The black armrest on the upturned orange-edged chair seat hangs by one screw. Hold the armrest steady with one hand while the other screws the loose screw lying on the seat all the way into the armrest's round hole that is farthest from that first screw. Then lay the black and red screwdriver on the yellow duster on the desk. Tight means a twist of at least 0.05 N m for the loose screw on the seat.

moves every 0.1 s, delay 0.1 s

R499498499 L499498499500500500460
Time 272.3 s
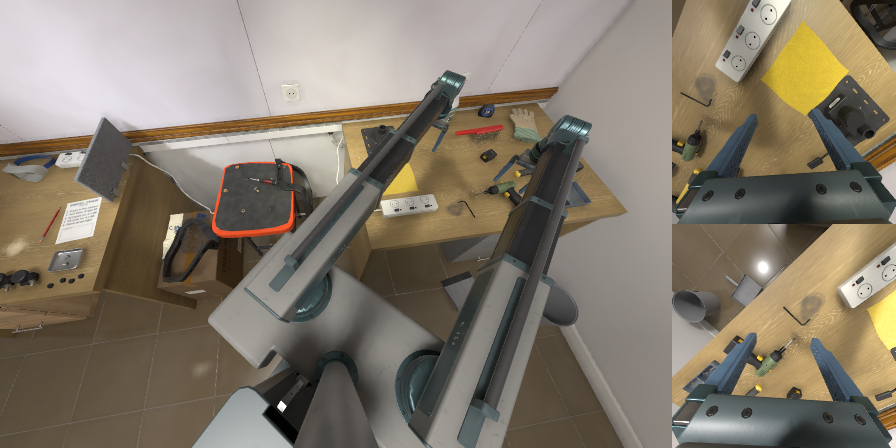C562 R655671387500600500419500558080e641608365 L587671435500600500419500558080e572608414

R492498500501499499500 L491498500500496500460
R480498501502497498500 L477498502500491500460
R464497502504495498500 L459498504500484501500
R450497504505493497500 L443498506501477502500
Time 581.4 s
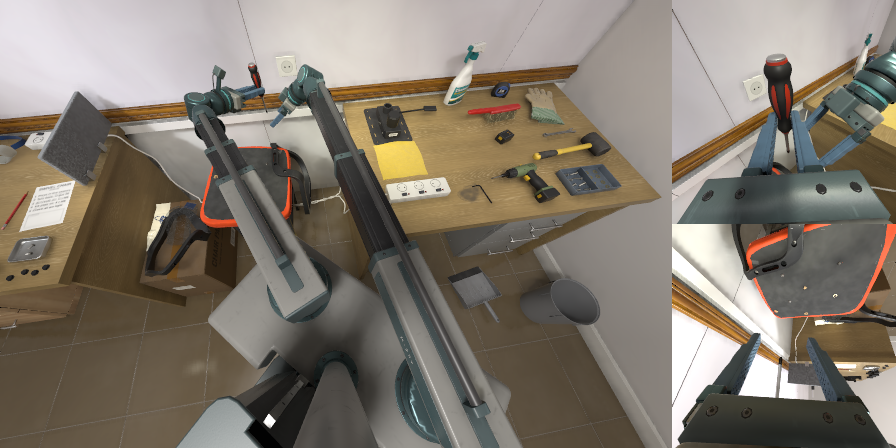C564 R441658446436574521473504404068e489611408 L435629449551528581585500447020e416611377

R529498487500507499500 L522509497496505505500
R546499479500512499500 L534516495494508508500
R557499475500515499500 L542521493493510510500
R563499473501516499500 L546524492492512511500
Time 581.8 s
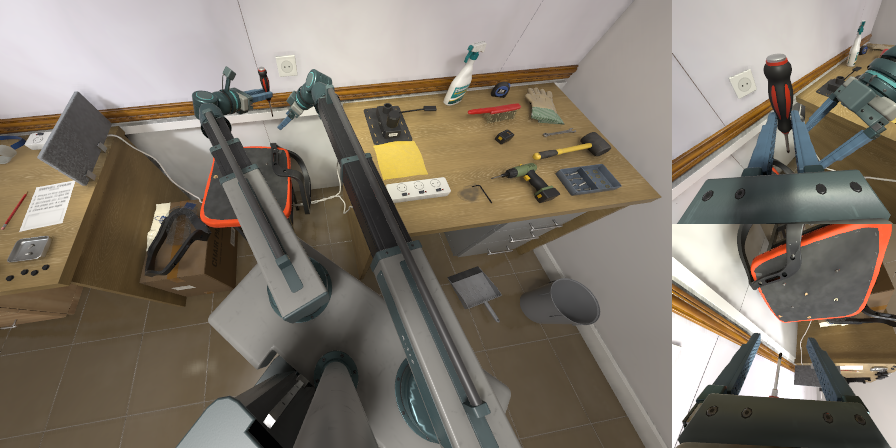C564 R452658441440575527463504407071e498611399 L444634448555536576581503441020e422611379

R563499473501516499500 L546524492492512511500
R563498473501517499500 L545524493492513511500
R563498472501517500500 L546523492492513512500
R563497472501517500500 L546523492492513512500
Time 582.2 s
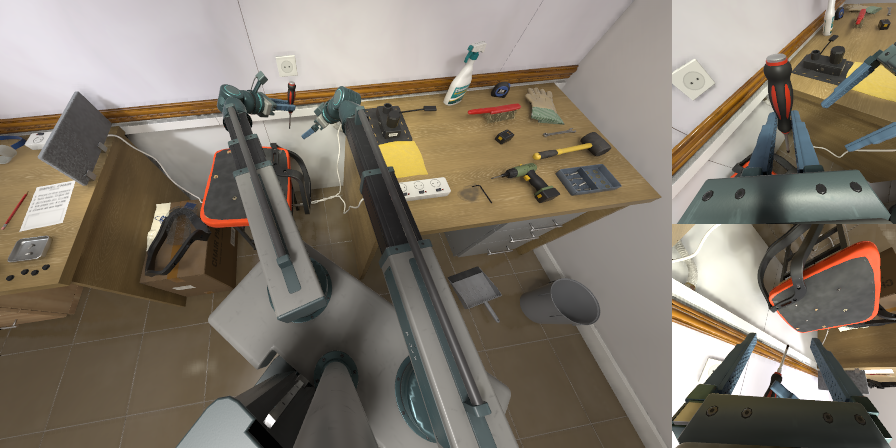C564 R479658430449575542442506419080e517611379 L463645446559554560568507427020e435611384

R564497473502517500500 L546522492492513512500
R563496473502518500500 L546521492493514513500
R563496472502518500500 L545519492494514513500
R564495472502518500500 L545518492494514513500
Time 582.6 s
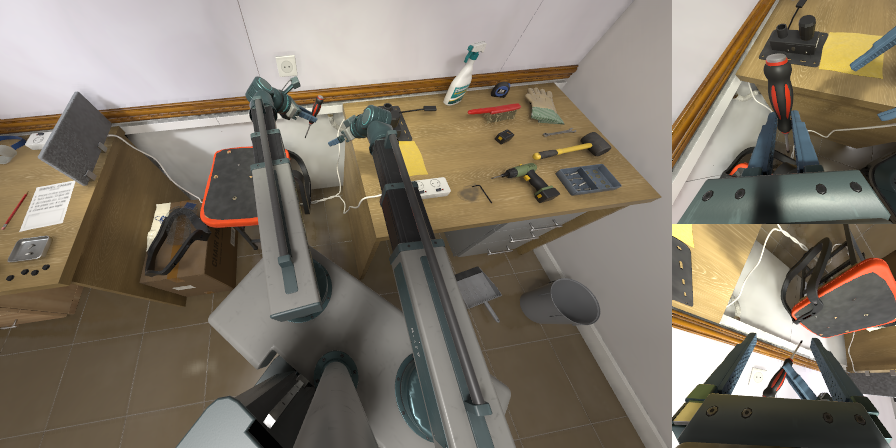C564 R507657418461574555423507437080e534611358 L483655443558571541550509414020e453611392

R563495473503517501500 L545517492494514513500
R564494472503518501500 L546517492494515514500
R564493472503518501500 L546515492495515514500
R564493472504518500500 L546513492496515515500
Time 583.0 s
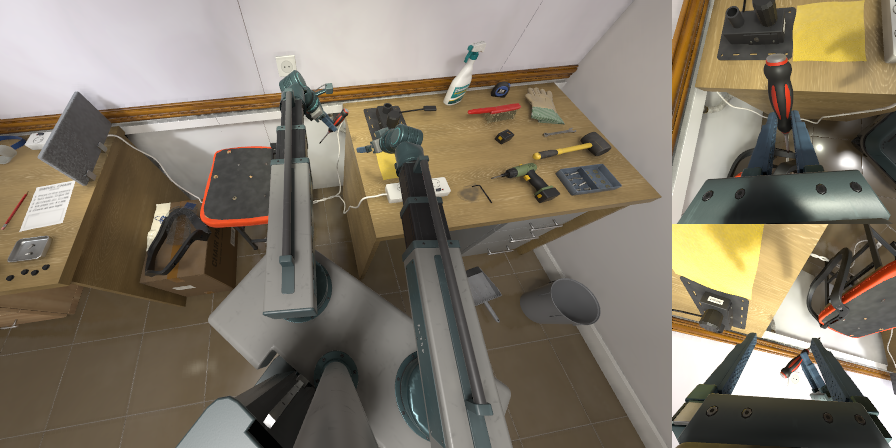C564 R534655407476571566409507460080e550611340 L503664440549584523528509404020e474611400

R564492472504518500500 L546512493497514515500
R564492471504518501500 L546510493497514515500
R564491471504519501500 L546508493497514515500
R564491471505519501500 L546507494498514515500
